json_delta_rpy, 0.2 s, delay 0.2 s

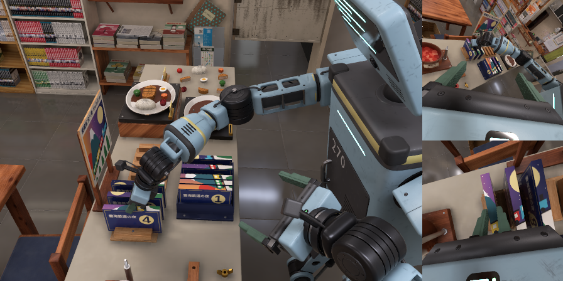R 677 -94 120, 45 -5 -89, -12 -99 0, 19. L 360 215 478, 45 -79 -42, -68 -60 41, 110. Base. Camera 506 628 977, -7 -76 -64, -100 8 2

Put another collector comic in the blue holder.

{"right": {"position": {"x": -0.7, "y": -0.5, "z": 39.8}, "grip": 0.00}}
